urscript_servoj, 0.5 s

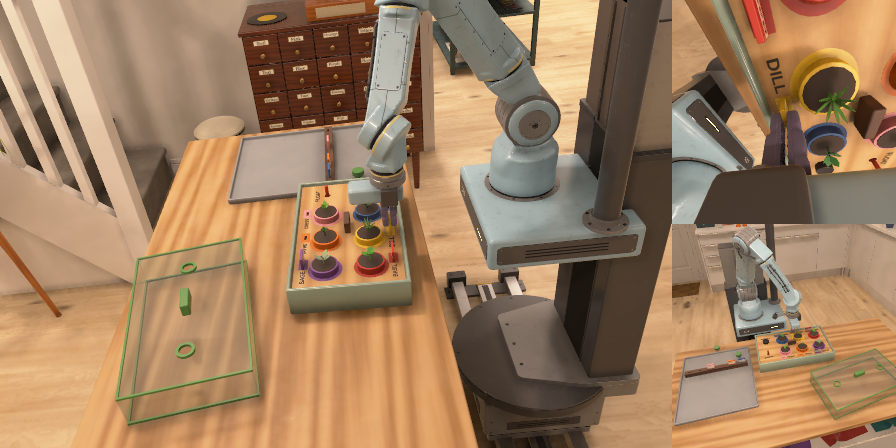R joints 0 28 41 129 -44 40 -33, 380 201 81, 0 -1 -100, 100 -4 0, 4. Torso joints 468. Base. Camera 433 1175 760, 5 -82 -57, -99 2 -11
servoj([0.0054, 0.4867, 0.7077, 2.2507, -0.7618, 0.6899, -0.5673])
rq_move(242)
set_torso([0.468])
set_base([0.000, 0.000, 0.0000])

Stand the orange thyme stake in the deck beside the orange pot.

servoj([0.0036, 0.4884, 0.7056, 2.2514, -0.7637, 0.6874, -0.5643])
rq_move(189)
